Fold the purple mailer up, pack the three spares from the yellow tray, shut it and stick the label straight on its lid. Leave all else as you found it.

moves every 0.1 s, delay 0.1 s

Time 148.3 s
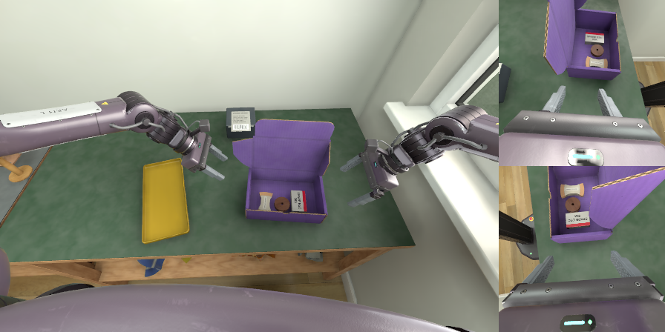C555 R572642326454589503508501600110e624548258 L481639344566575495492500400062e393555291 E506554

R479507499 L508493544499500483500
R482512499 L521495534499500483500
R486513499e493505512 L532497524499499484500
R493509499e495502509 L524499512499499490500
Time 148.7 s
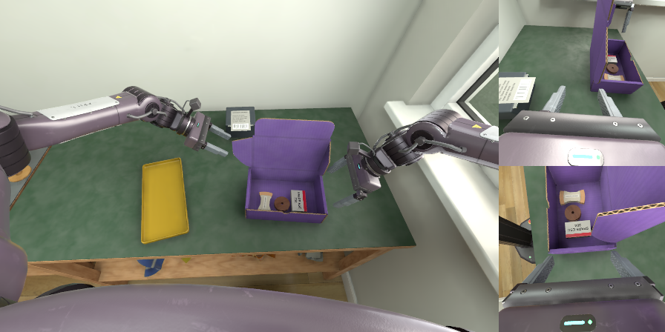C555 R563646327454589503508501600110e622550261 L486636363583555493491500400062e403563298 E506554

Re497501505 L509499502
hold
hold
hold
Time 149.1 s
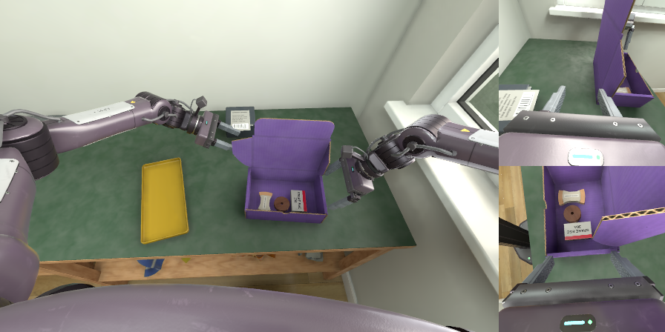C555 R561648326453588503508501600110e621550262 L492636366588547493492500400062e407567300 E506554

hold
R500500500 L501500499
L501500499
L501500499
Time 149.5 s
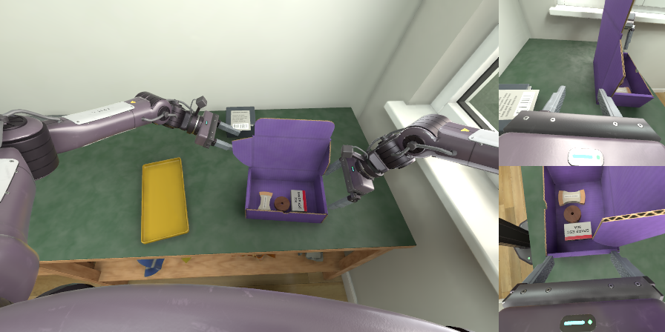C555 R561648327453588503508500600110e621550263 L492636366588547493492500400062e407567300 E506554

hold
hold
hold
R498504499501501500500 L499499497501500500496
